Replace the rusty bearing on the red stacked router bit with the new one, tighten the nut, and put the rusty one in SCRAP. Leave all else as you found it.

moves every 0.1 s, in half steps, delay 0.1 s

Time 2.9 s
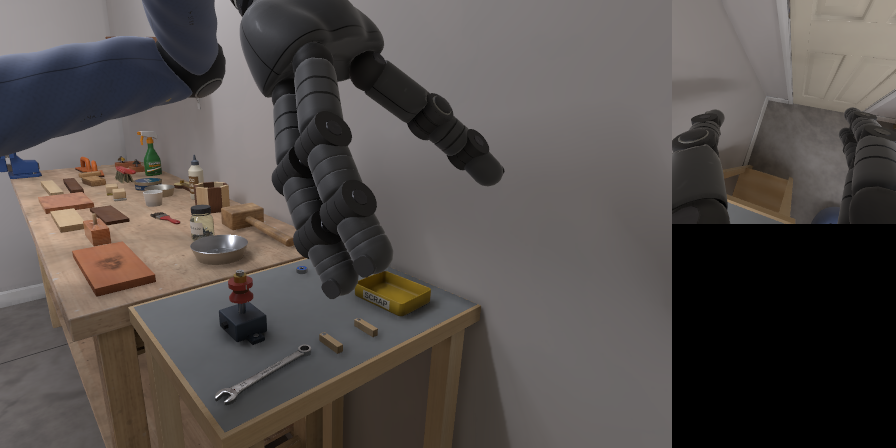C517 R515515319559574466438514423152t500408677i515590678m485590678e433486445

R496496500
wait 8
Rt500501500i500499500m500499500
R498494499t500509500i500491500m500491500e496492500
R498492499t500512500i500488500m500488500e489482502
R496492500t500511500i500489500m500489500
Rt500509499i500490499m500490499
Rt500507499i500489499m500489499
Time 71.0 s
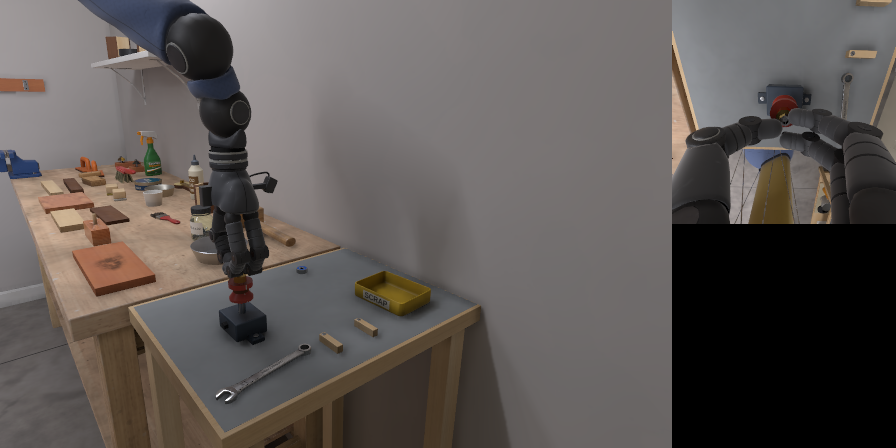C517 R456571416500600500568500427001t500486659i515514661m485506658e362430436

R502498496500406500500
R502498496500406500500e509522514
R503498497500406500500
R503498497500414500500e510520512
R502498499500428500500
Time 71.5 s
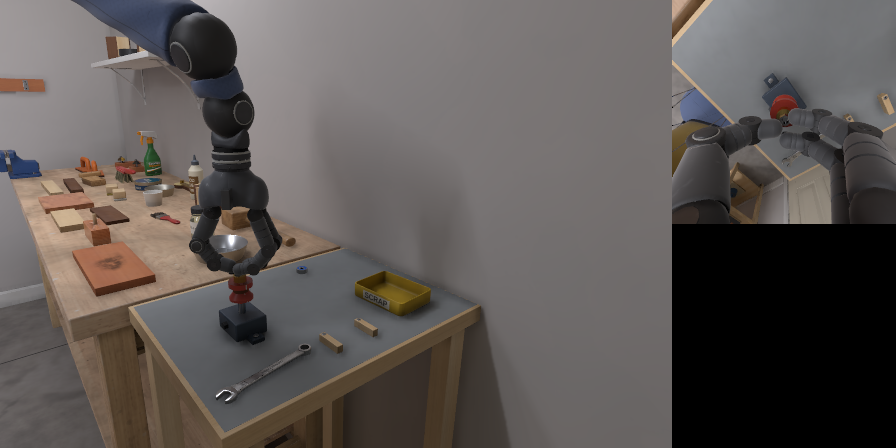C517 R458571415500600500599500516001t500486659i515514661m485506658e362435440

R500496500500456500500
R499492498500484500500
R499490498
R497490500
R497492500
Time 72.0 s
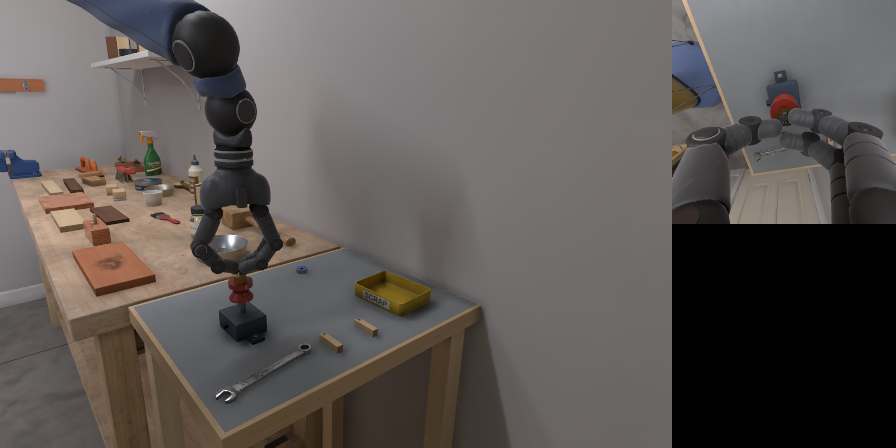C517 R458571415500600500591500542001t500486659i515514661m485506658e362436441

hold
hold
hold
R496494498
R497490500
R498482504500504500500
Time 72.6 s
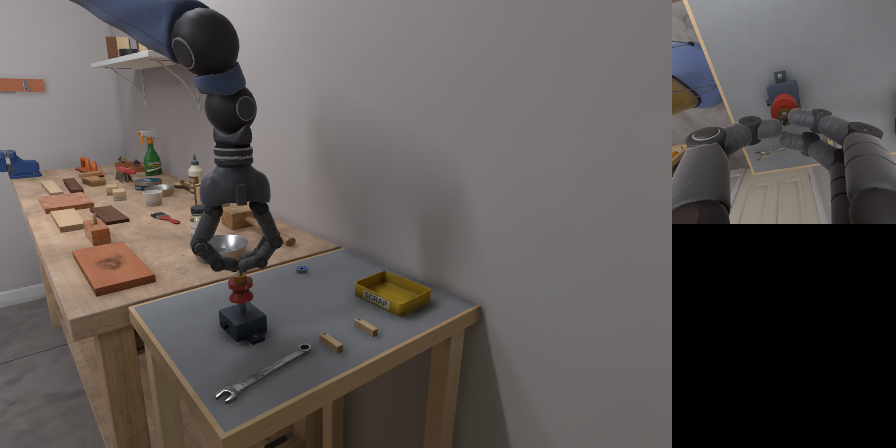C517 R458570416500600500591500542001t500486659i515514661m485506658e362436441

R499480511500512500500
R500488518500528500500e505492493
R502498527500542500500e509494495
R503506534500552500500e510500499
R502510540500556500500e510504502
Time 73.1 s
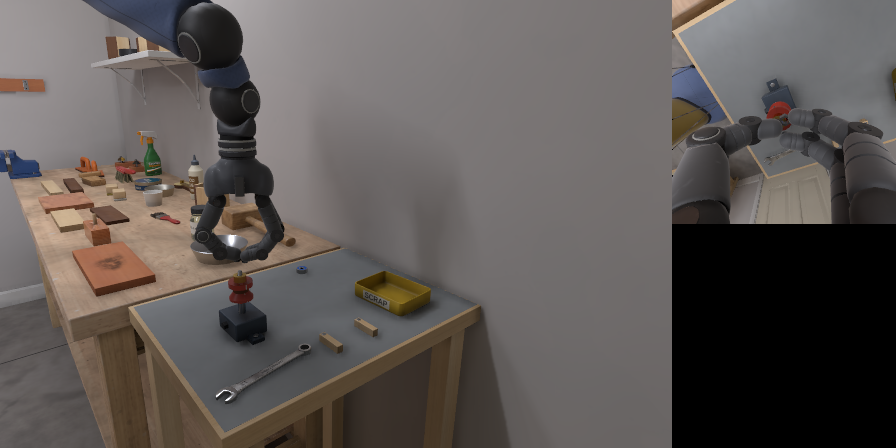C517 R459567421500600500598500518001t500486659i515514661m485506658e361433439

R504508541502558499500e511504501
R502508543502560499500e510502499
R502508543500560500500e513500500
R502508543500558500500e514500498
R504508541502558499500e514500498
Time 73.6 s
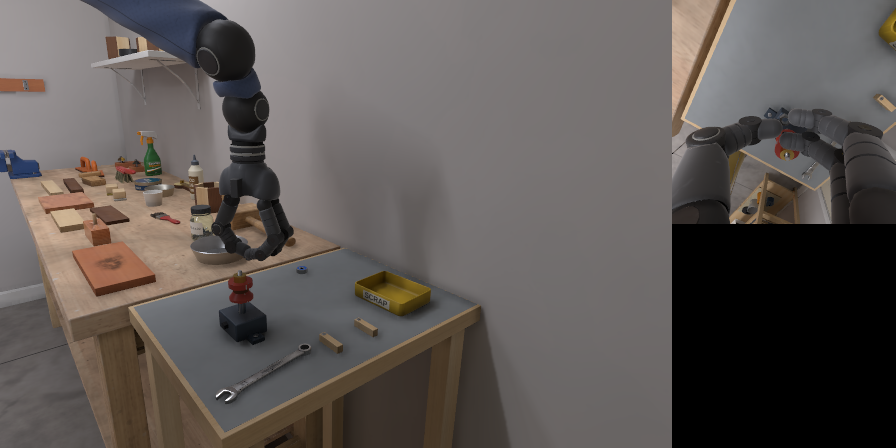C517 R460571433499600500593500464001t500486659i515514661m485506658e362433439

R504510541502560499500e516502500
R502514540502560499500e520504502
R501522536502554499500e522508505
R501544523500536500500e527524514
R500566513500516500500e531540524
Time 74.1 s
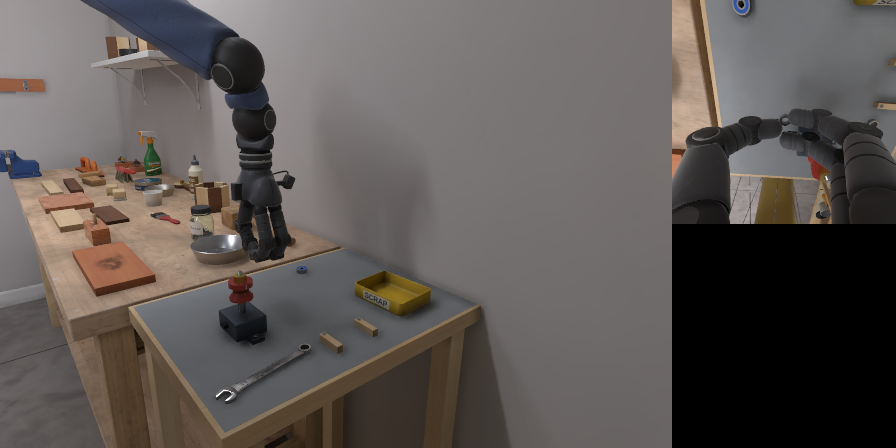C517 R461576444500600500562500422001t500486659i515514661m485506658e365433439

R500576506e530550530
R497574500502502499500e530552530
R497562497e526546525
R496544498t500504498i500493496e518536519
R496526498t500501500i500497499e513526512
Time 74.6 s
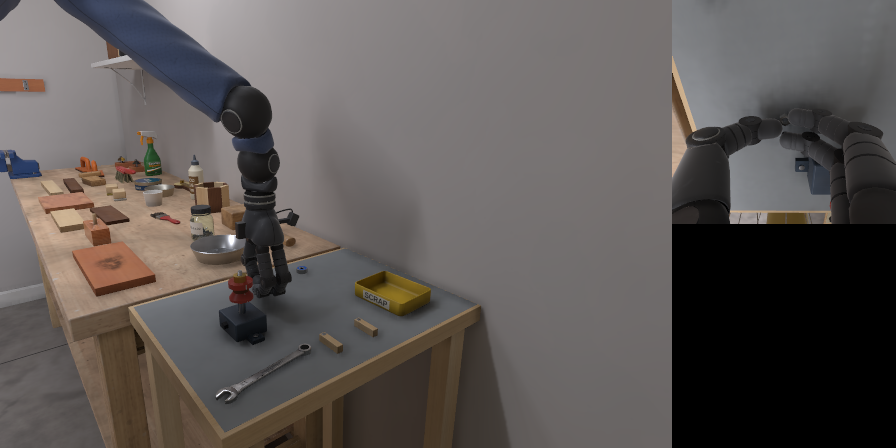C517 R462597445499600500558500419001t500486659i515514661m485506658e372446446

R497516497t500499500i500501500m500501500e511518509
Rt500498500i500503500m500502500e510512505
Rt500496500i500504500m500504500
Rt500495500i500506500m500505500
Rt500493499i500508500m500511501
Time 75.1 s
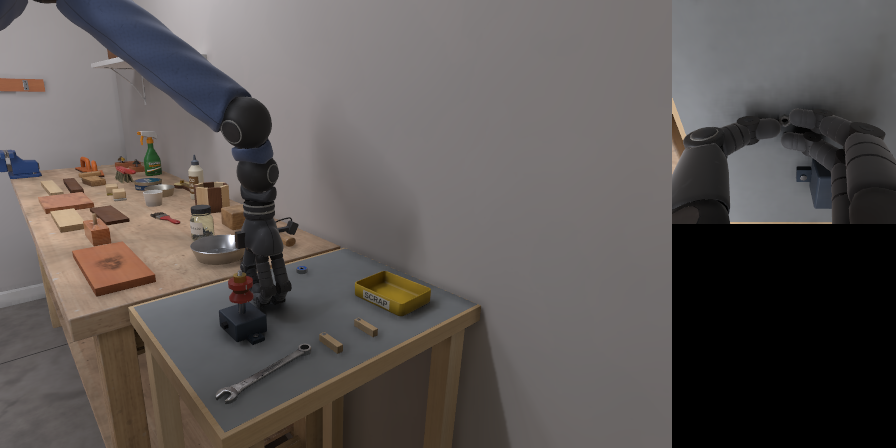C517 R462599445500600500559500419007t500483659i515517660m485509658e373448447

Rt500495500i500508500m500510502
Rt500498500i500506500m500508502
Ri500504500
Rm500502501
R497494500i500501500
R497480500i500499500
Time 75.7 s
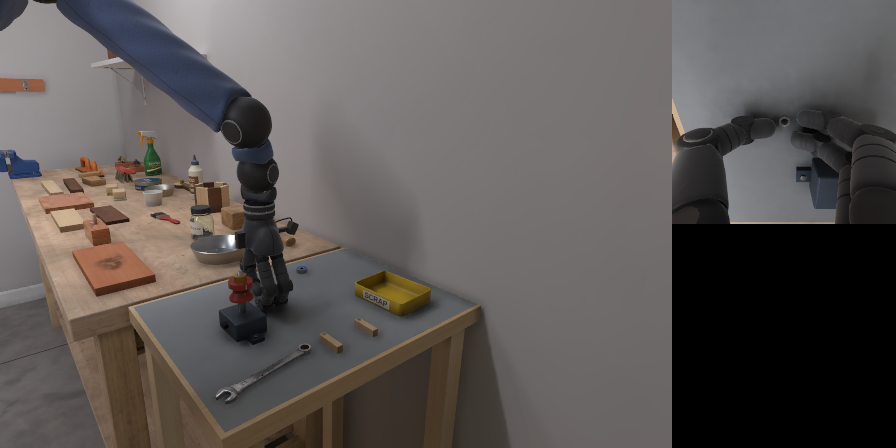C517 R462599445500600500559500419021t500479659i515524660m485519660e373448447

R499462498i500496500m500501500
R497448497
R496440498e491468484
R497424500i500498500e488456476
R499408498t500498500i500501500m500502500e484450469
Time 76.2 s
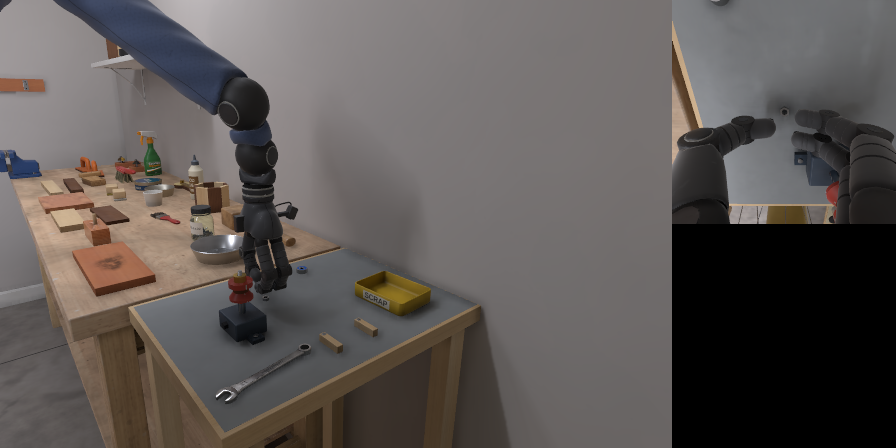C517 R462589445500600500559500419019t500479659i515521660m485520660e369441444

R496410485i500501500e481454469
R491422468m500501500e484460472
R486446443e489470478
R481468422e493478482
R478482409e497482487
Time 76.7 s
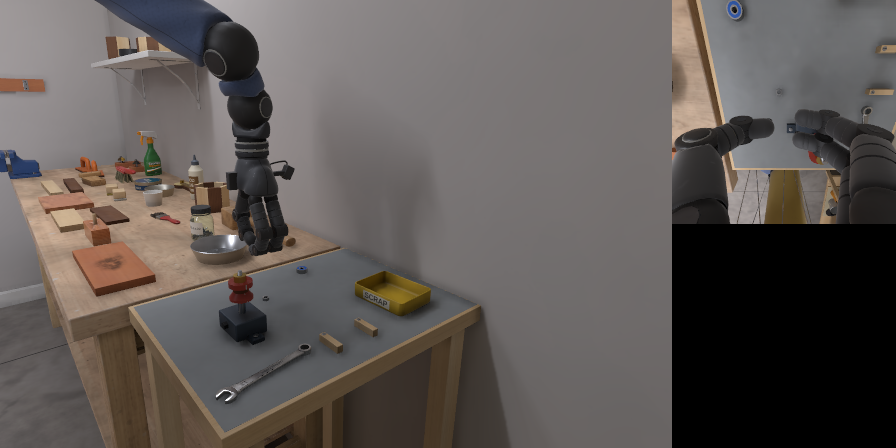C517 R460569438500600501558500419022t500477659i515522660m485522660e363428435

R478488409e501486489
R482504423e509498498
R486522443e518512509
R491536471e523522518
R495540491t500505500i500496500m500496500e522526520
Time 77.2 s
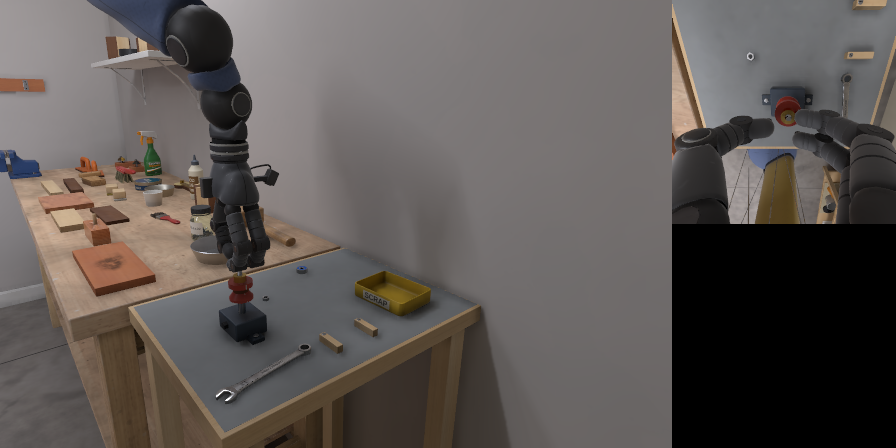C517 R456569417500600501559501419022t500477659i515522660m485522660e363426433

R496528498t500506500i500495500m500495500e517522517
R496512498i500495500m500495500e511514509
Rt500504500i500499500m500495500e507506505
Rt500498500m500495500
R499498498m500495500
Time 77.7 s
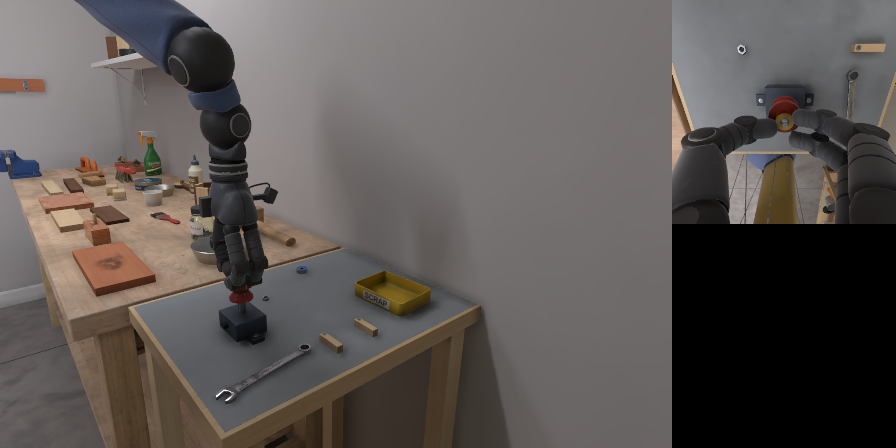C517 R456576416500600500558500419013t500482659i515519660m485516660e365429435

Rm500495500
Rm500495500
Ri500501500m500495500
Rt500502499i500499499m500500499
Rt500505498i500497499m500499498
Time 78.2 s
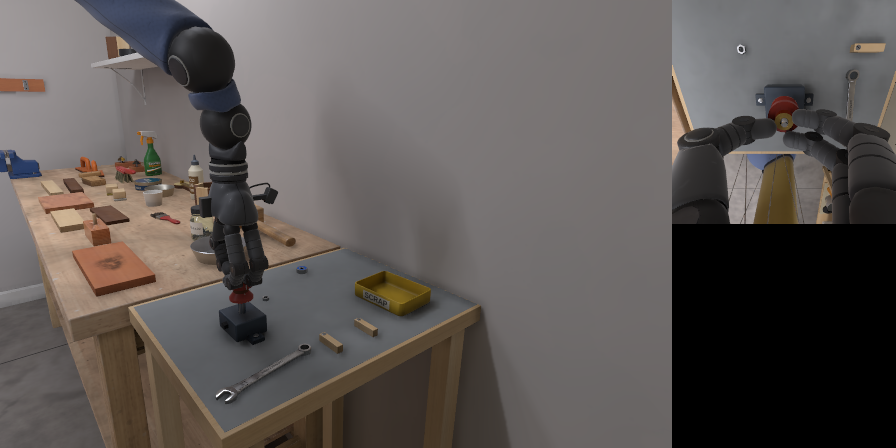C517 R456576416500600500558500419012t500480659i515519660m485509660e365429435

Rt500507497i500495498m500498498
hold
Ri500494498m500497499
Rt500505498i500493498
hold
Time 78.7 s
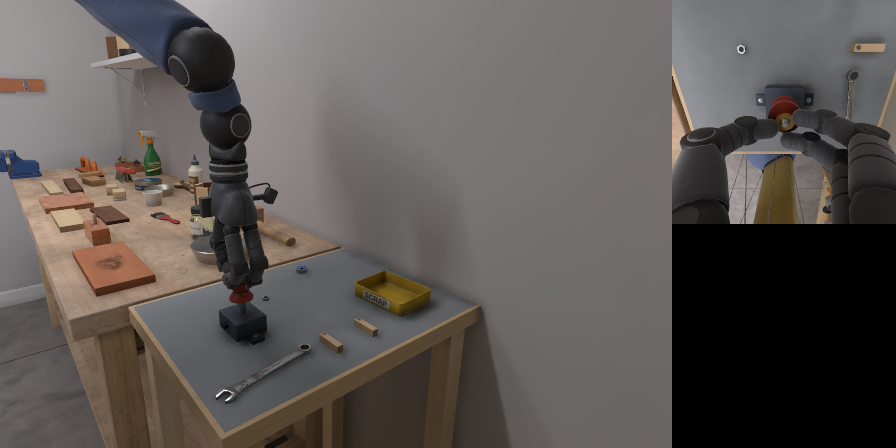C517 R456576416500600500558500419008t500482658i515519660m485506658e365429435

Rt500506498
hold
R497494500
R499490498
R499486498t500506497i500491497m500498500
R497480497
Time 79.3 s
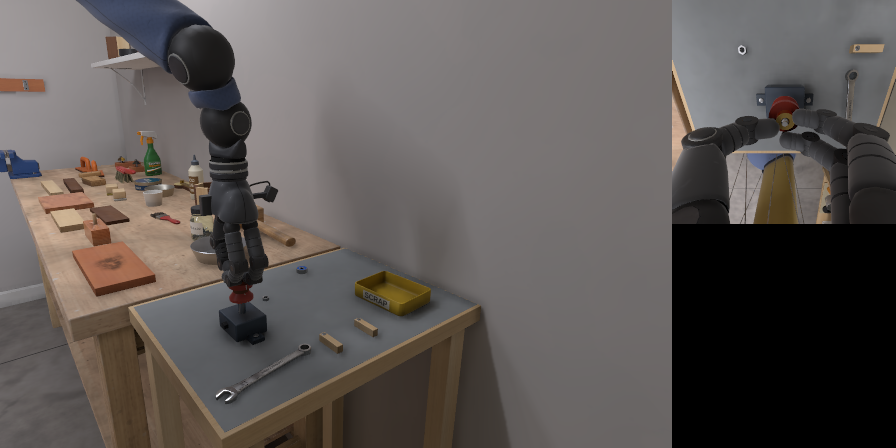C517 R456575416500600500558500419007t500483659i515519661m485505658e365429435

R496476498t500505497i500492497m500499500
R497474500
R501468502
R507466502e502486487
R522476510e519492492
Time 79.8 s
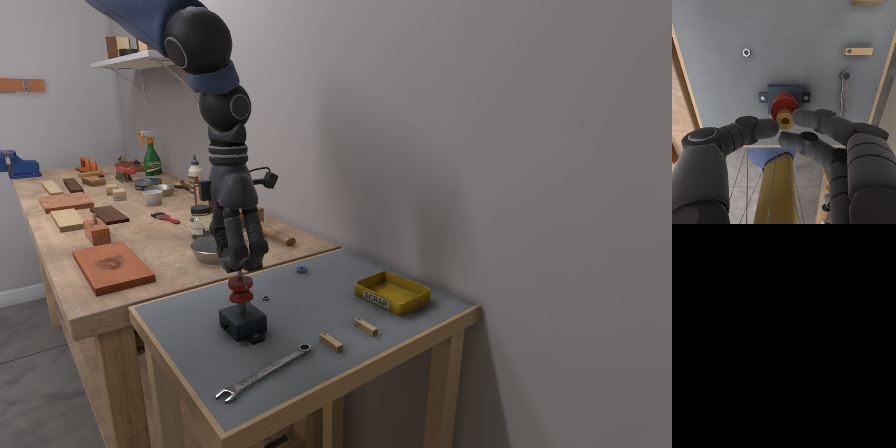C517 R457567417500600500559500419006t500483659i515519661m485504658e362425432

R540494519e540506501
R560514531e562522511
R571530537e575532515
R568538537e575538515
R558546532t500506497i500491496e571542516
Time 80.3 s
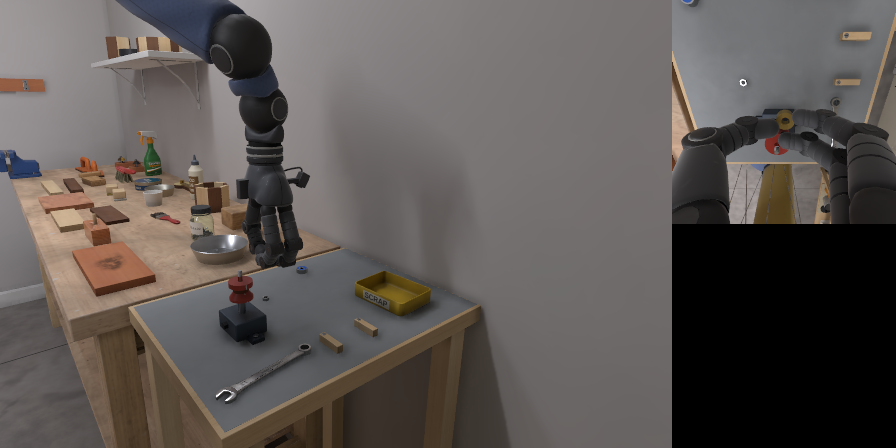C517 R471571424499600500558500419006t500483659i515519661m485504658e373428433

R540558519e559548521
R519572510t500507497m500499500e549554527
R505578503e539556527
R500572500e532552525
R496558498e527544519
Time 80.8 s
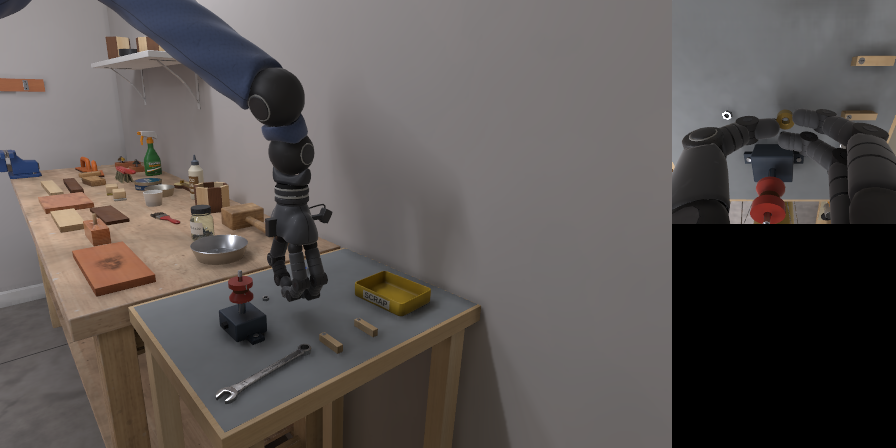C517 R479590429499600500558500419005t500483659i515519661m485503658e387440439

R497542497t500505497i500492496e521536516
R497526497t500502499i500497499e516526510
R496514498t500499500i500501500m500501500e511518507
R497504500t500498500i500502500m500503500e511512504
Rt500496500i500504500m500504500e508508504
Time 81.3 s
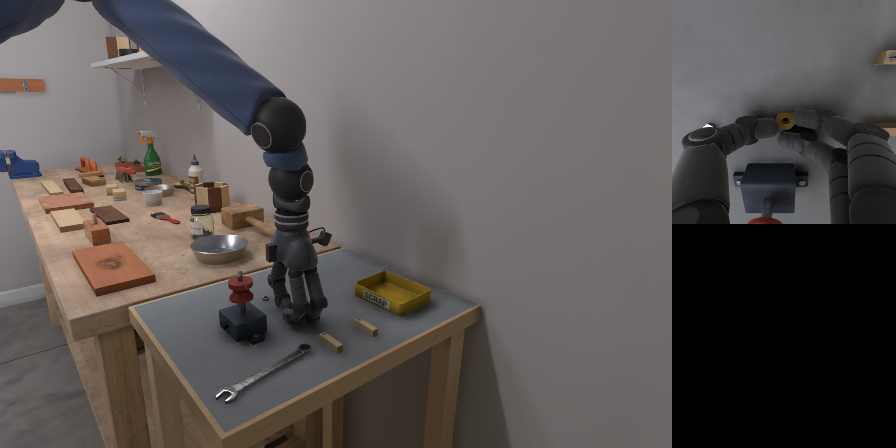C517 R479599428500600500559500419006t500482659i515519661m485504658e391447442

Rt500495500i500505500m500505500
Rt500490501i500510500m500517501
Rt500490501i500511500m500516502
Rt500491501i500510500m500513502
Rt500494500
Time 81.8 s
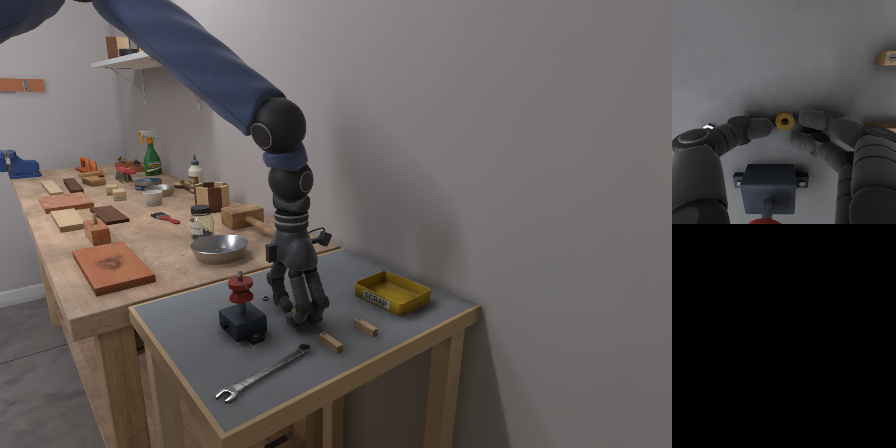C517 R479599429500600500559500419030t500473659i515529660m485521659e391448442

hold
R496496498t500498500
R497480497t500503501i500497501
R499464498t500505500
R497452500i500495500m500501500
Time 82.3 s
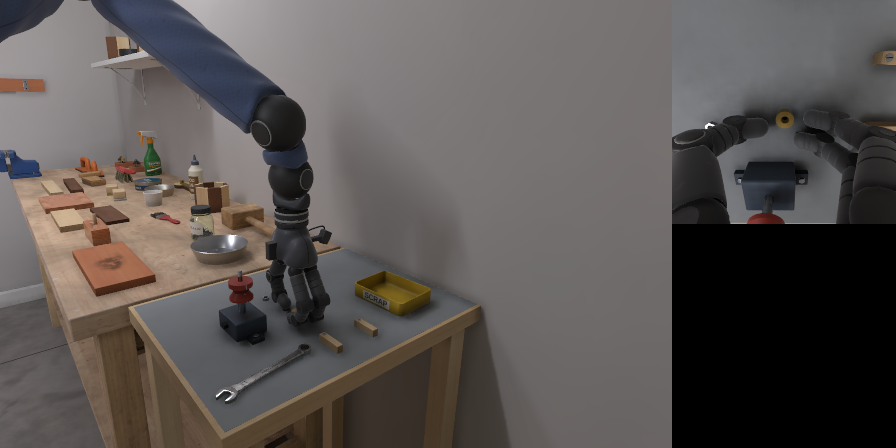C517 R479597428500600500559500419033t500471659i515531660m485523660e391447442

R496444498i500495500e490472485
R495430497t500499500i500498500e485460479
R488420495t500500499m500499500e478456477
R470428486t500498500i500502500m500501500e466460482
R452446475t500495500i500504500m500505500e456468488
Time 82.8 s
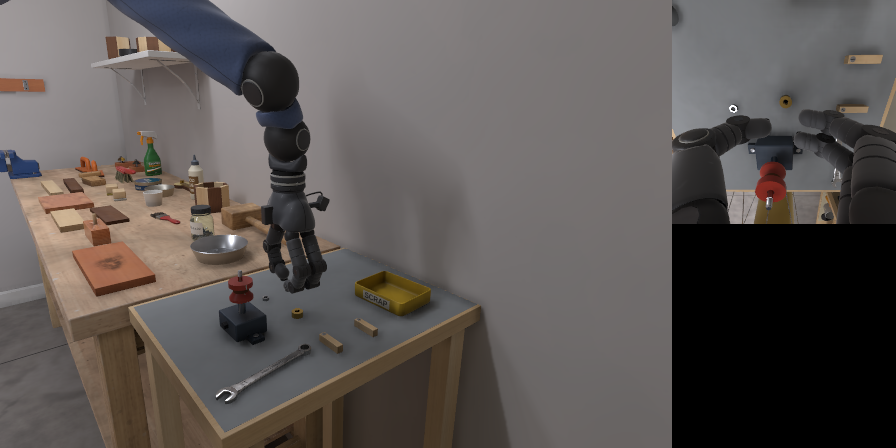C517 R477580428500600501558501419029t500474658i515526660m485523660e384436437

R435464466t500493500i500505500m500509500e450474493
R424476462t500494500i500504500e445480497
R428488464e453490500
R443500470e468498506
R467520483e495512512
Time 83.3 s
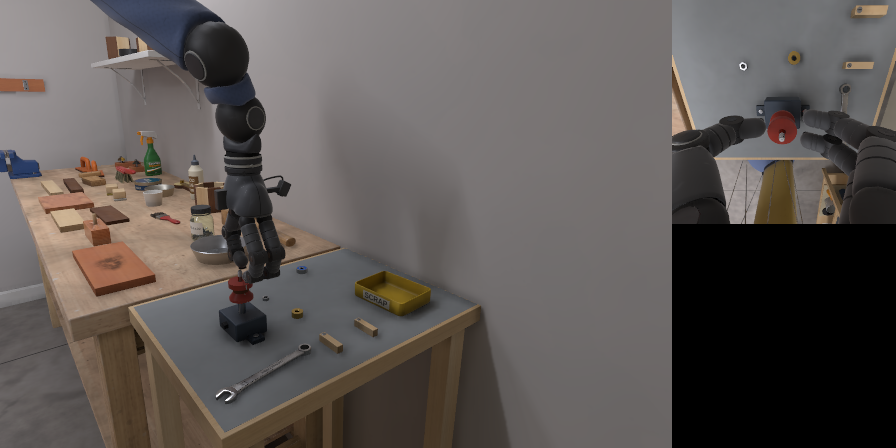C517 R460573419500600501558500419042t500467658i515531660m485532660e368429434

R489534493t500501500i500496500m500496500e517522517
R499526498t500502500i500495500m500495500e519520513
R499510498t500504500i500495500e512512508
Rt500506500i500495500m500495500e507506505
Ri500495500m500495500
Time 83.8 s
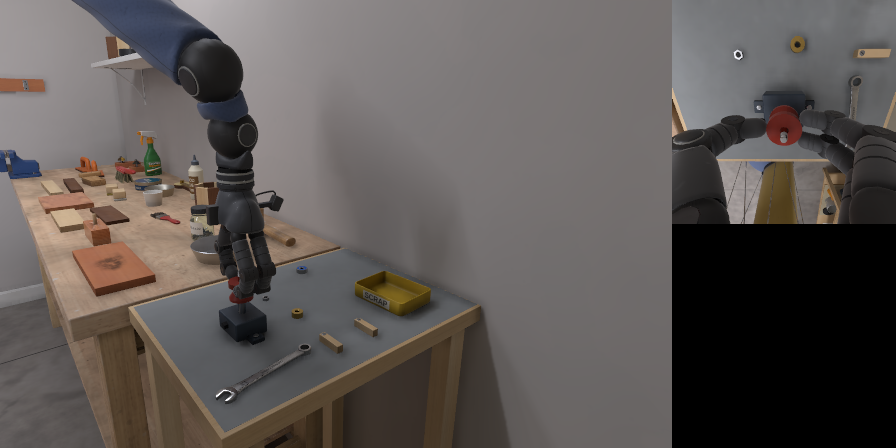C517 R458579417500600500558500419035t500469658i515526660m485527660e368431437

Rt500499500i500495500
R499498498t500500499i500499499m500499499
Rt500504498i500498498m500498498
Rt500508497i500496498m500496498
hold
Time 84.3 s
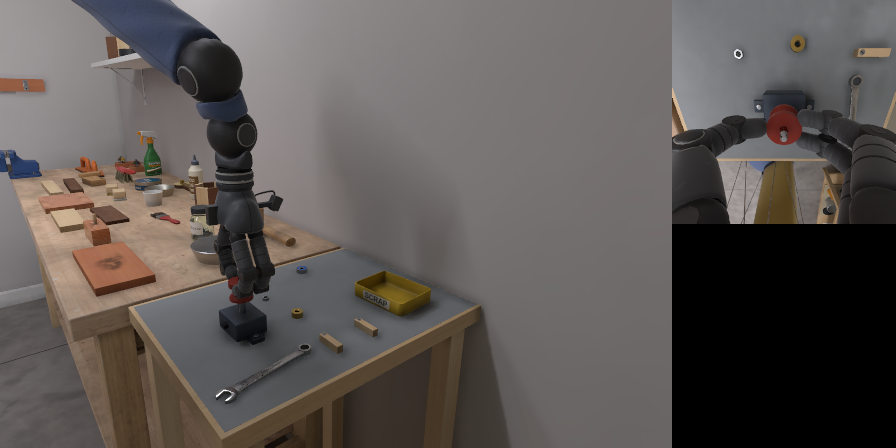C517 R458579417500600500558500419033t500470658i515525660m485526660e368431437

Rt500508497i500494498m500494498
Rm500493498
Ri500494498
hold
R497492500
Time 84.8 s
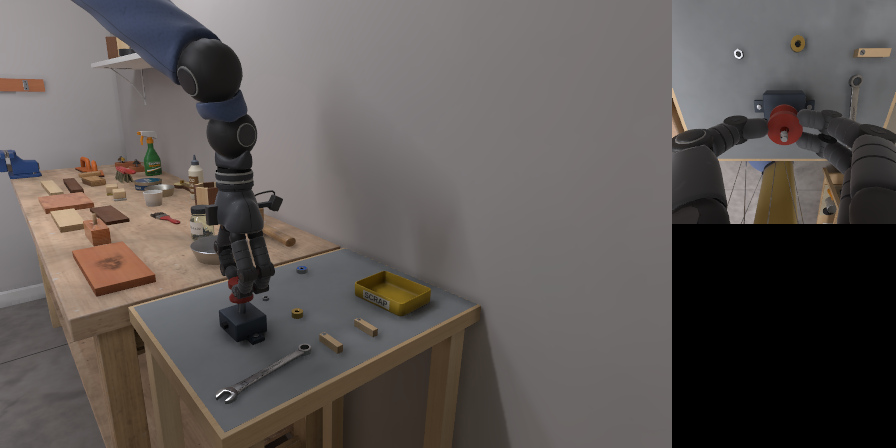C517 R458579417500600500558500419031t500471658i515524660m485525660e368432437

R497486500
R499478498
R497472497
R496468498
R497464500e494484487
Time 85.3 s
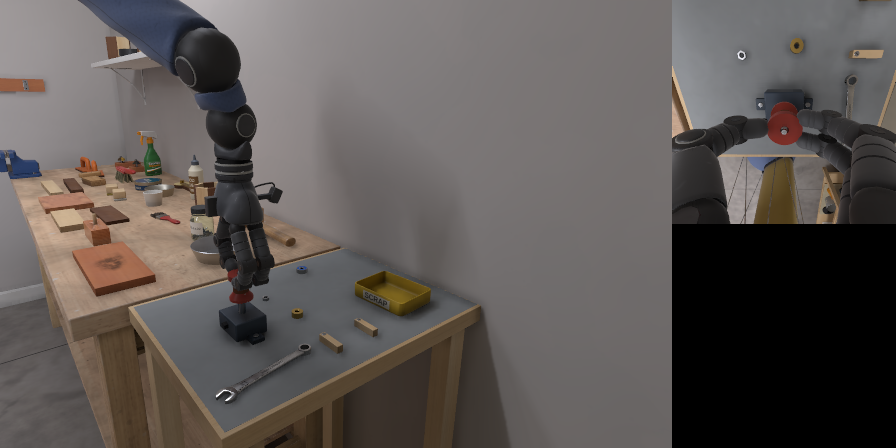C517 R458575417500600500558500419031t500471658i515524660m485525660e366430436

R501462502e496482485
R505464503e501486489
R519476510e516496494
R537492519e535508502
R554512527e557520509
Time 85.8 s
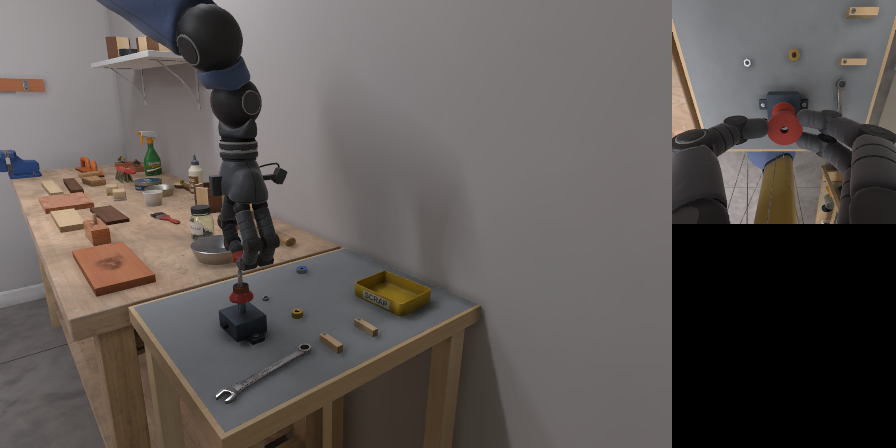C517 R461568419500600500558500419031t500471658i515524660m485525660e365425432

R565528534e571530513
R565536534e574536513
R560540531e570540514
R545550522e562546518
R527562514e552550521
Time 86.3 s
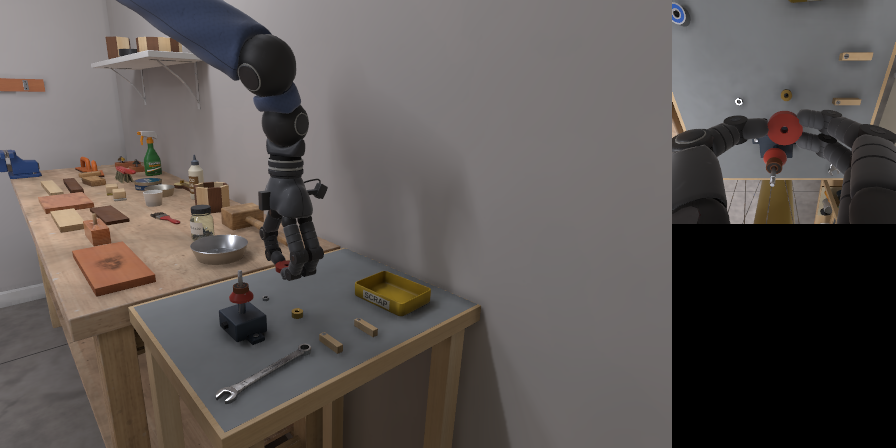C517 R479579429499600500558500419031t500471658i515524660m485525660e384435436

R510568505e541552523
R502566499e532550523
R496556498e525542518
R496542498t500505498i500496498m500495498e520534514
R497524497t500502499i500498499m500498499e516524510
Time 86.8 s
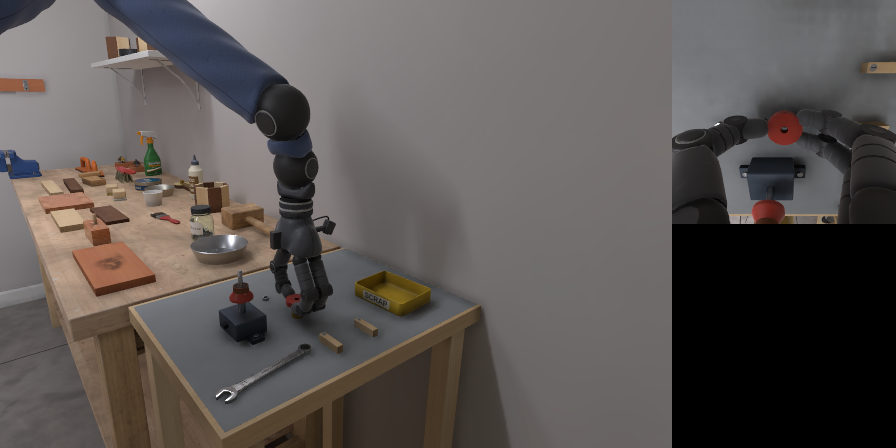C517 R481595430499600500559500419031t500471658i515524660m485525660e390444440

R497514497t500499500i500501500m500501500e514518507
Rt500498500i500502500m500502500e508510504
Rt500497500i500503500m500503500
Rt500496500i500505500m500504500
Rt500494501i500508500m500507500
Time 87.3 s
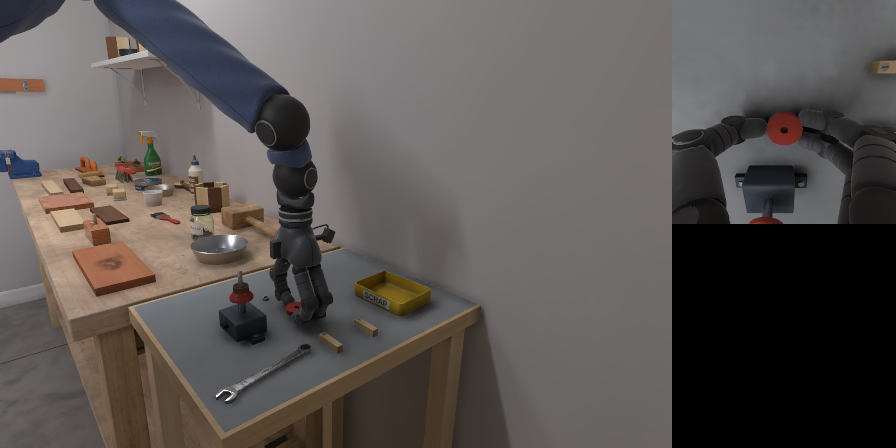C517 R481598430500600500559500419037t500468658i515526660m485528660e392447442

Rt500496500
Rt500498500
Rm500501500
hold
R499494498t500501500
R499478498
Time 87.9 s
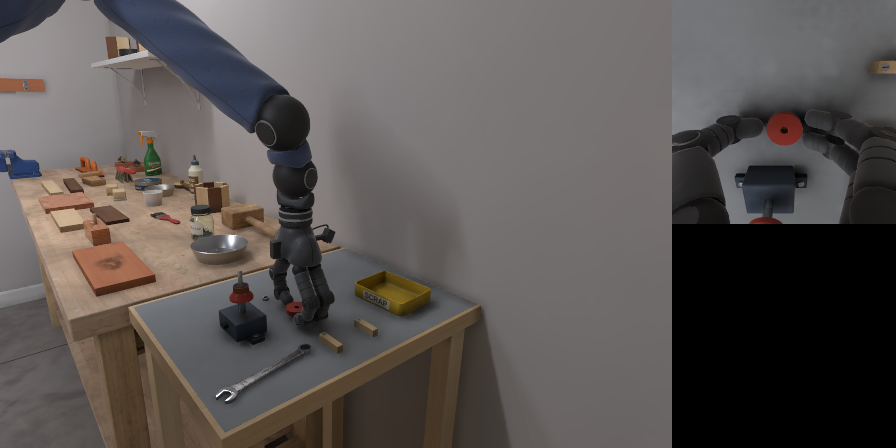C517 R481598430500600500559500419048t500464658i515534660m485534660e392447442

R497460500
R496446498
R495438497t500503500i500496500m500496500e487468485
R484426493t500510500i500490500m500490500e475458479
R467420483t500501500i500498499m500499499e461452478
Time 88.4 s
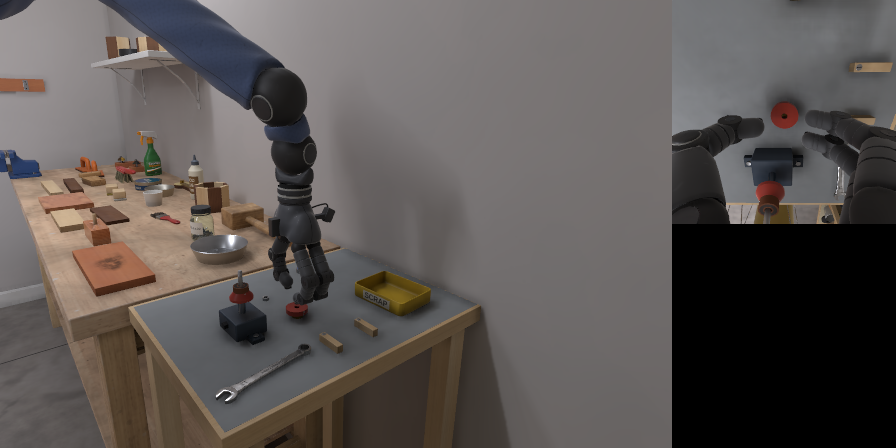C517 R480586429500600500558500419044t500466658i515532660m485532660e388441439

R444430471t500503500i500498500m500498500e446456483
R424444459t500503500i500496500m500496500e436462489
R416458456t500504500i500495500m500495500e433470491
R420468458t500504500m500495500e438476492
R438498466t500499500i500499500m500499500e464496501
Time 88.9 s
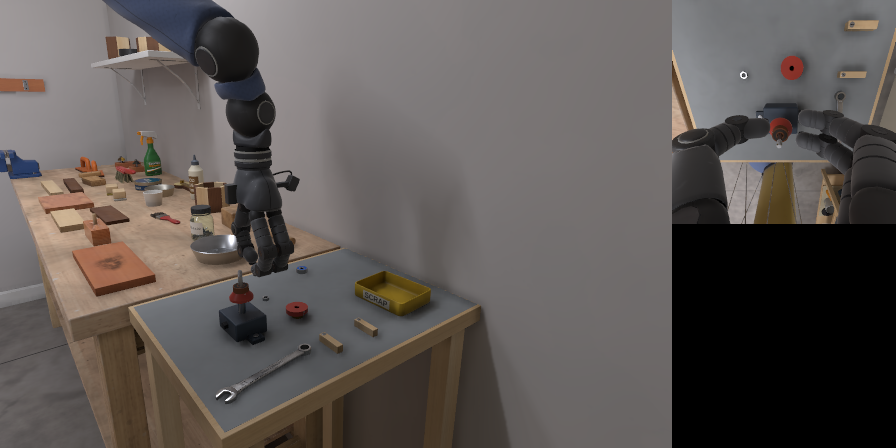C517 R463571420501600501558500419030t500472658i515525660m485525660e370428434

R461528478t500502499i500498499m500498499e494516515
R484546490t500499500i500499500m500499500e517528523
R495546497t500502499i500498499m500498499e524530522
R496530498t500503501i500497501m500498501e519522516
R496512498t500505501i500496501m500496501e512512508
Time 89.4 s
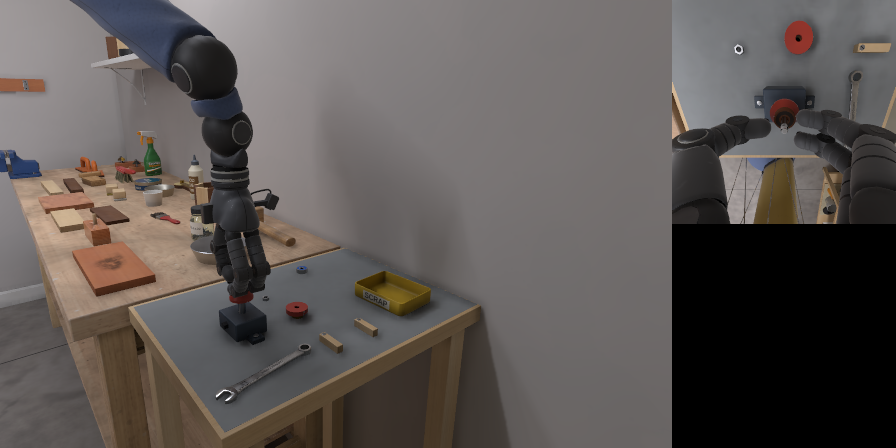C517 R456580416500600500558500419027t500473658i515523659m485523659e367431436

Ri500496501m500496501
Rt500504500i500495500m500495500
Rt500504500i500500499m500495500
Rt500499499i500500499m500495499
Rm500495500
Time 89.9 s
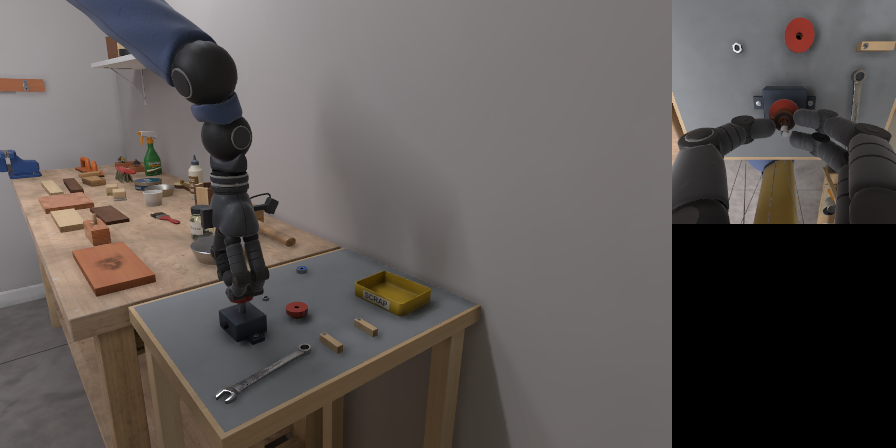C517 R456580416500600500558500419018t500479659i515521661m485517660e367432437

Rm500495500
Rt500499500m500495500
Rm500495500
Rm500495500
Rt500502500m500500499
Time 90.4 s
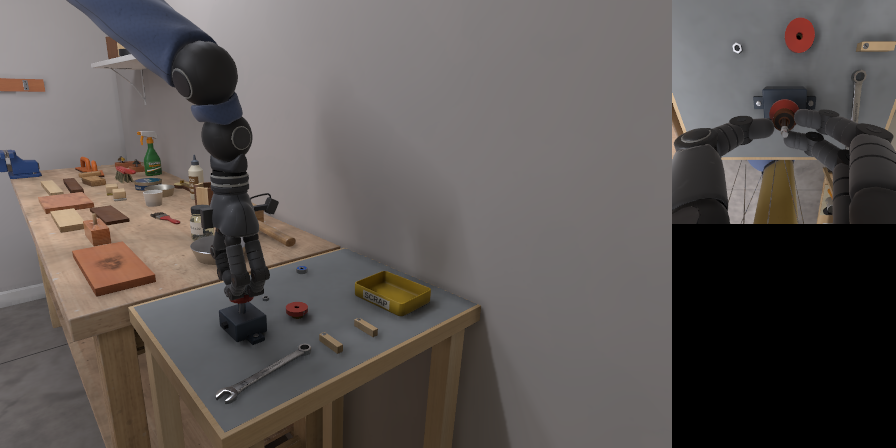C517 R456580416500600500558500419016t500477658i515521660m485510660e367432437

Rt500505499i500497499m500499499
Rt500507497i500495498m500498498
Rt500505498m500498499
Rt500505498i500494498m500497499
Rt500505498i500493498
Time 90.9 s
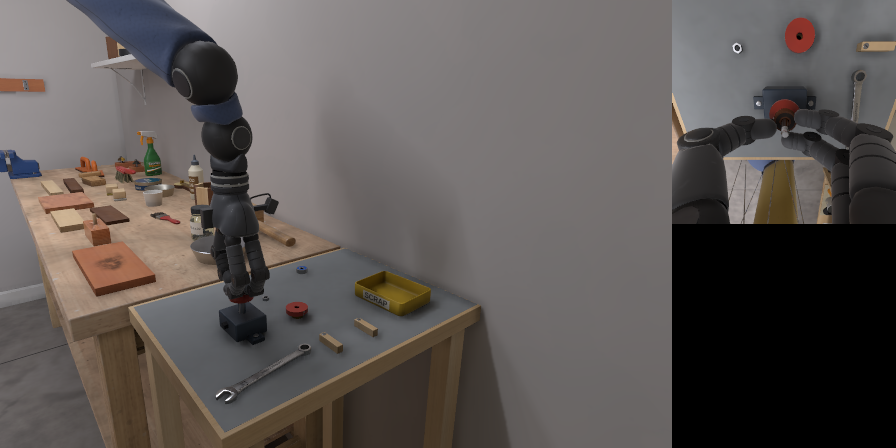C517 R456580416500600500558500419012t500480658i515521660m485507658e367432437

hold
Rt500506498i500492497m500498500
hold
hold
Rt500506497i500491496m500499499
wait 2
R497494497
R497488497
R497482497
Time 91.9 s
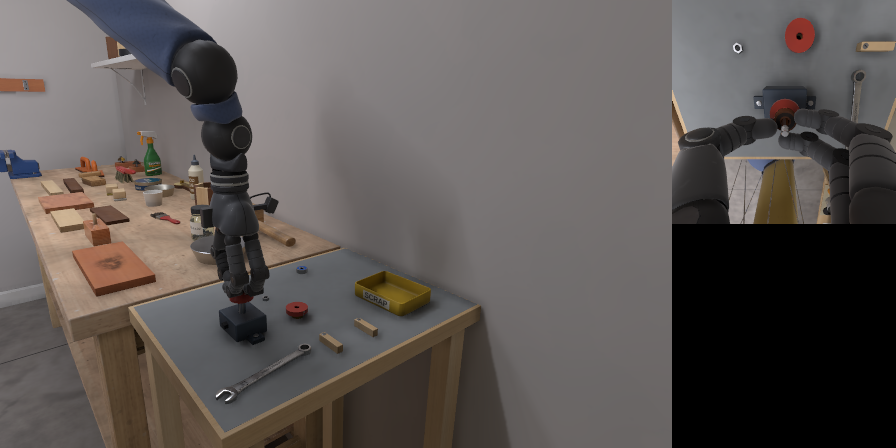C517 R456580416500600500558501419010t500480659i515521661m485504657e367432437

R497476497
R499472498
R497468500
R497466500
R499464498e494482487
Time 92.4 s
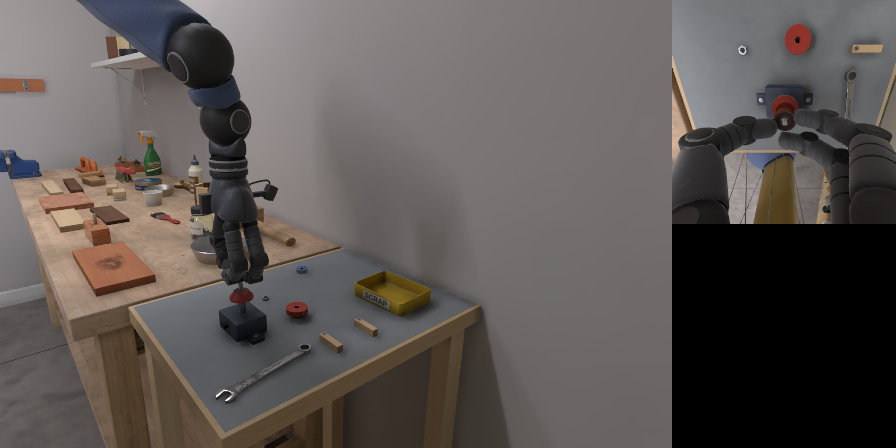C517 R456574416500600500558500419010t500480659i515521661m485504657e364429435

R503462500e497482487
R508462504e502486487
R527474511500498500500e523496493
R548492520500496500500e548508501
R571510529500496500500e572520508
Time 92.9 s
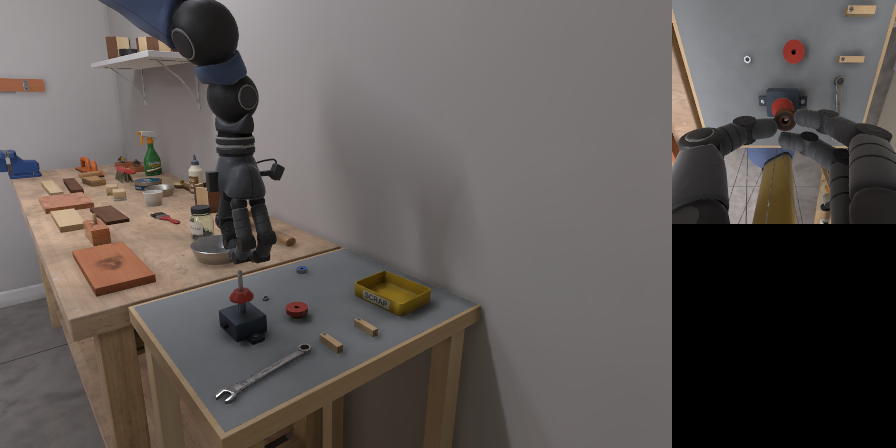C517 R460566418500600500559500419010t500480659i515521661m485504657e364424431

R585522536500496500500e586530509
R588526536500496500500e589536509
R588524536502496499500e587538507
R588522536503496497500e586538503
R588524536502496499500e588542499
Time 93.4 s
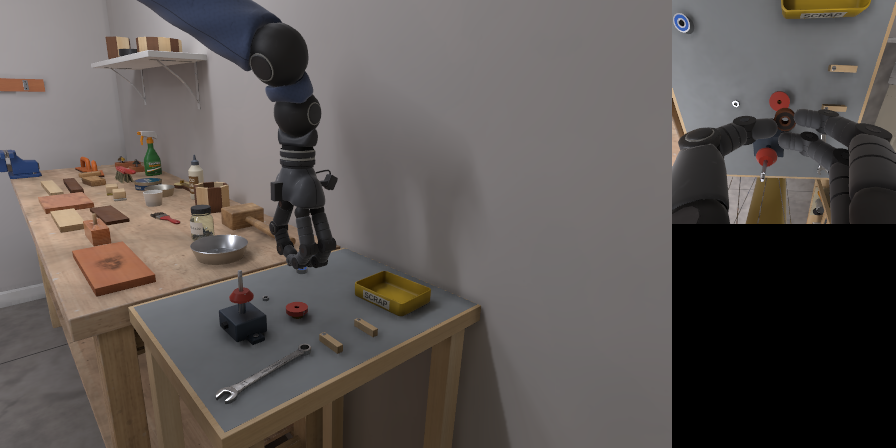C517 R484572428499600500562500422010t500480659i515521661m485504657e384431433

R591526536500496497500e588544496
R592526538502494496500
R589524537503494497500
R588524536502496499500
R586524534502496499500
